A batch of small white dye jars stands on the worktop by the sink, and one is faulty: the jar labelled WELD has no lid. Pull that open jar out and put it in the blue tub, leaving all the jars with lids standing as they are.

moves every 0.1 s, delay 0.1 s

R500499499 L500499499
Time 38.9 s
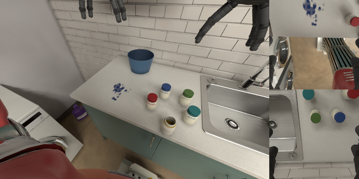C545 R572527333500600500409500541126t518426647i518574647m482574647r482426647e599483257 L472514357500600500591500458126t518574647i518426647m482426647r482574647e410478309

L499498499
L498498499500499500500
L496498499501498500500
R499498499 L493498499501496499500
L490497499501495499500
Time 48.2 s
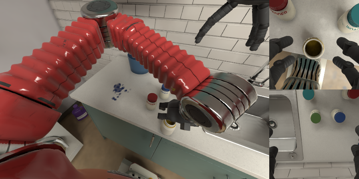C545 R572527333500600500409500542126t518426647i518574647m482574647r482426647e598482257 L538584299511590543597500475069t518543647i518458647m482458647r482542647e477516333

L499503500i500499500m500499500r500501500
L499510500
L499519500e503508501
L499527500
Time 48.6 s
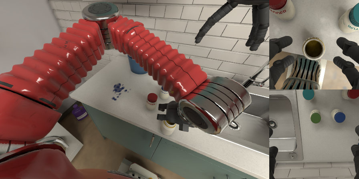C545 R572527333500600500409500542126t518426647i518574647m482574647r482426647e598482257 L538587299511590543597500475070t518543647i518457647m482457647r482543647e477517334

L499529500
L499528500
L500523499
L500518499t500498500i500502500m500502500r500498500
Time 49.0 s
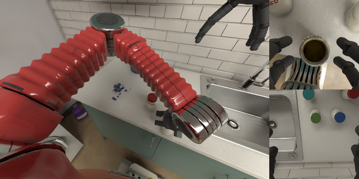C545 R572527333500600500409500542126t518426647i518574647m482574647r482426647e598482256 L537599299511590543597500475070t518543647i518457647m482457647r482543647e479523334

L500512499t500495500i500505500m500505500r500495500
L499507499t500492500i500509500m500509500r500491500
Lt500490500i500511500m500511500r500489500
Lt500489500i500511500m500511500r500489500
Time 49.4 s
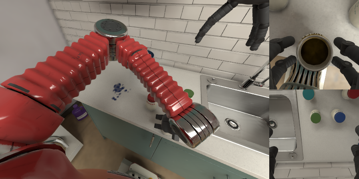C545 R572527333500600500409500542126t518426647i518574647m482574647r482426647e598482257 L537604299511590543597500475058t518537647i518463647m482463647r482537647e481527334

Li500507500m500507500r500493500
Lt500489497i500515496m500515496r500485496
Lt500477491i500533487m500533487r500467487
L500499500t500466484i500548475m500547475r500453475
Lm500547476
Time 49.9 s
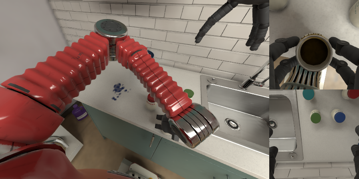C545 R572527333500600500409500542126t518426647i518574647m482574647r482426647e598482257 L537604299511590543597500475044t519530647i518470647m482470647r482530646e481527334

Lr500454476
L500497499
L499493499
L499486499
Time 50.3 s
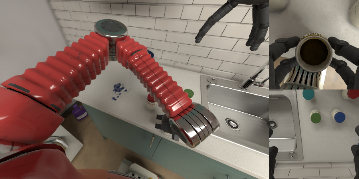C545 R572527333500600500409500542126t518426647i518574647m482574647r482426647e598482257 L537604299511590543597500475041t519528646i518471646m482471646r482528646e481527334

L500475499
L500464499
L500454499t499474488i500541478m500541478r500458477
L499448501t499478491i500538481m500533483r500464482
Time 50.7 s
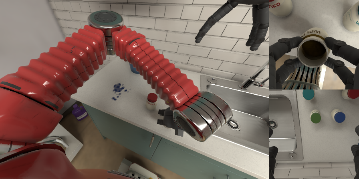C545 R572527333500600500409500542126t518426647i518574647m482574647r482426647e598482256 L537592299511590543597500475031t520522644i518475645m482479644r482523645e479522334

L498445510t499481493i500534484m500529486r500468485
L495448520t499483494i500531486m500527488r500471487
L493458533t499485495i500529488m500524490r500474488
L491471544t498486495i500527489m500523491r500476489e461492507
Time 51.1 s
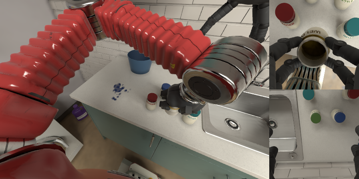C545 R572527333500600500409500542126t518426647i518574647m482574647r482426647e598482257 L536571305511590543597500475032t520523644i518474645m482479644r482523646e470511334

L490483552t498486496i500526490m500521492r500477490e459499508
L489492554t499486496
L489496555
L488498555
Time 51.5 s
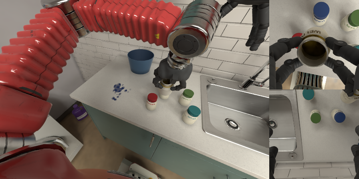C545 R572527333500600500409500542126t518426647i518574647m482574647r482426647e598482257 L533565325511590542597500475033t520523644i518474646m482478644r482523646e454510338

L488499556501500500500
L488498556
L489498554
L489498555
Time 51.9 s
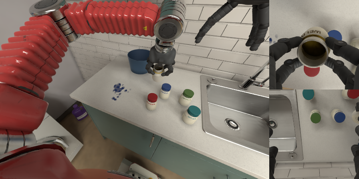C545 R572527333500600500409500542126t518426647i518574647m482574647r482426647e598482256 L527565351511590542597500475033t520523644i518474646m482478644r482523646e441515340

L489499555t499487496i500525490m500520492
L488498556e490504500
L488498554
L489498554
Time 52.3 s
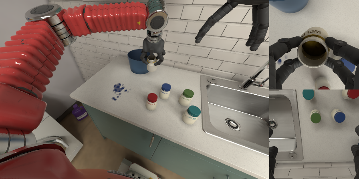C545 R572527333500600500409500542126t518426647i518574647m482574647r482426647e598482256 L523565375511590542597500475033t520523644i518474646m482478644r482523646e436518340

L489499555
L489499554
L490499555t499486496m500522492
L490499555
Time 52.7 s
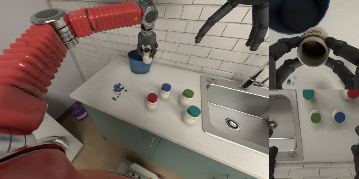C545 R572527333500600500409500542126t518426647i518574647m482574647r482426647e598482256 L518566399511590542597500475033t520523644i518474646m482478644r482523646e437521341

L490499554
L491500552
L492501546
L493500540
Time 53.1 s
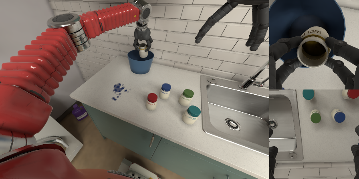C545 R572527333500600500409500542126t518426647i518574647m482574647r482426647e598482256 L514567422511590542597500475033t520523644i518474646m482478645r482523646e446524342

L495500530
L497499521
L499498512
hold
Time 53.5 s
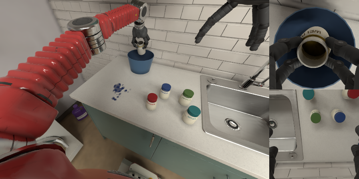C545 R572527333500600500409500542126t518426647i518574647m482574647r482426647e598482256 L511567434511590542597500475033t520523644i518474646m482478645r482523646e460526340

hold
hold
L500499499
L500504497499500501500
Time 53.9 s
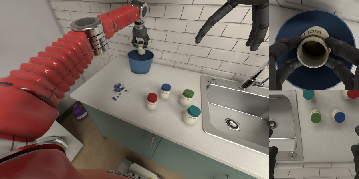C545 R572527333500600500409500541126t518426647i518574647m482574647r482426647e598482256 L511567435511590543597500475033t520523644i518474646m482478645r482523646e463526340

L499511495498499502500
L498523492496499503500
L497532491495499504500
L496538490494499505500
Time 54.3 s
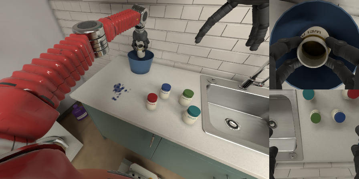C545 R572527333500600500409500542126t518426647i518574647m482574647r482426647e598482257 L511575433508592539597502476033t520523644i518474646m482478645r482523646e463528340

L497538490494499504500
L498534491495499503500
L498528493496499503500
L498522495497500502500
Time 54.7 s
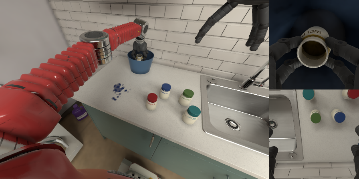C545 R572527333500600500409500541126t518426647i518574647m482574647r482426647e598482256 L510591429502595532597506477033t520523644i518474646m482478645r482523646e465535340

L499517496498500502500
L499511497
L500506498
L499502499
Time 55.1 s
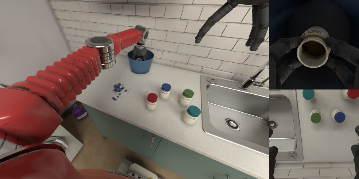C545 R572527333500600500409500542126t518426647i518574647m482574647r482426647e598482256 L509599428499596529597508477033t520523644i518474646m482478645r482523646e468540340

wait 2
Lt499490497i500520493m500517494r500482493
Lt500497499i500507498m500506498r500494498
Lt500501500i500499500m500499500r500501500
hold
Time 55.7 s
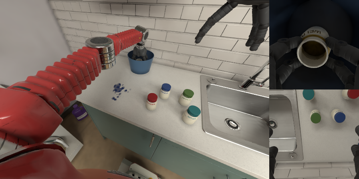C545 R572527333500600500409500542126t518426647i518574647m482574647r482426647e598482257 L509599428499596529597508477034t520524644i518474646m482478645r482523646e468540340

Lt500501500m500499500r500501500
Lt500501500i500499500m500498500r500501500
Lt500503500i500498500m500496500r500503500
Lt499509501i500493500m500489501r500511500
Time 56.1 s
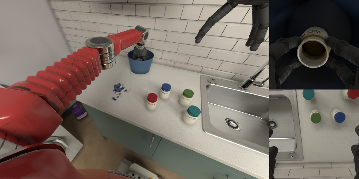C545 R572527333500600500409500542126t518426647i518574647m482574647r482426647e598482257 L509599428500596529597508477037t520525644i518472646m482477644r482525646e468540340

Lt499513502i500490500m500488501r500514500
Lt498513503m500491502r500510501
L499498499t499505502i500496501r500504501
Lt499499501m500498501
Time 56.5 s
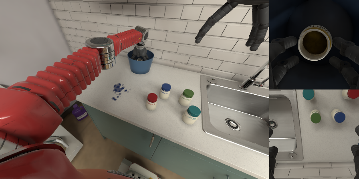C545 R572527333500600500409500542126t518426647i518574647m482574647r482426647e598482256 L509599428499596529597508477058t519538646i518464646m482465646r482537646e468540340

Lt500501500i500497500m500496500r500503500
L500494499i500497500m500495500r500504500
L500487499m500496500
L499478498
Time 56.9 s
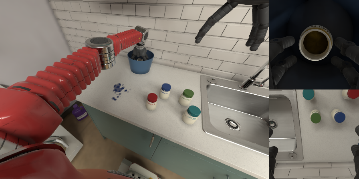C545 R572527333500600500409500541126t518426647i518574647m482574647r482426647e598482256 L509599428499596529597508477063t518540647i518461647m482461647r482539647e468540340

L499469496t500501500i500498500m500498500r500502500
L498459494t500505500i500495500m500495500r500505500
L496452490t500508500i500492500m500492500r500508500
L494449485t500510500i500489500m500490500r500510500
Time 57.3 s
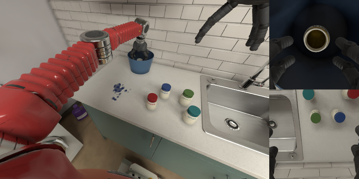C545 R572527333500600500409500542126t518426647i518574647m482574647r482426647e598482256 L509587427499596529597508477068t518542647i518458647m482458647r482542647e465534340

L493449481t500510500i500489500m500489500r500511500
L492453479t500507500
L492460479
L494471482
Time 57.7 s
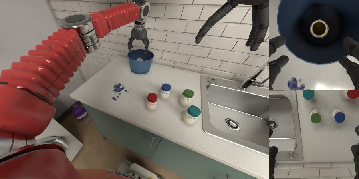C545 R572527333500600500409500541126t518426647i518574647m482574647r482426647e598482257 L506567420499595530597508477092t518554647i518446647m482446647r482554647e454523341

L496482487
L498491494
hold
hold
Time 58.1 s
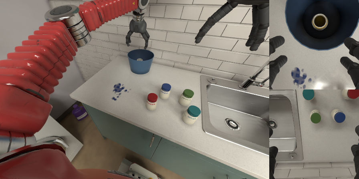C545 R572527333500600500409500542126t518426647i518574647m482574647r482426647e598482257 L504558415499596529597508477094t518555647i518445647m482445647r482555647e448519341

hold
hold
hold
hold
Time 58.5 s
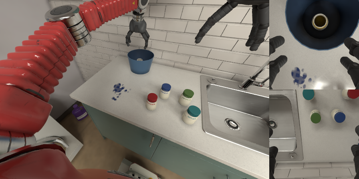C545 R572527333500600500409500542126t518426647i518574647m482574647r482426647e598482257 L504559415499596529597508477094t518555647i518445647m482445647r482555647e448519341

hold
hold
hold
hold
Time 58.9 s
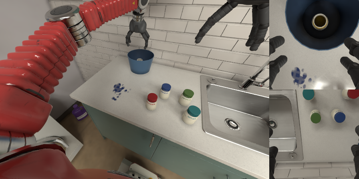C545 R572527333500600500409500541126t518426647i518574647m482574647r482426647e598482256 L504559415499596529597508477094t518555647i518445647m482445647r482555647e448519341

done
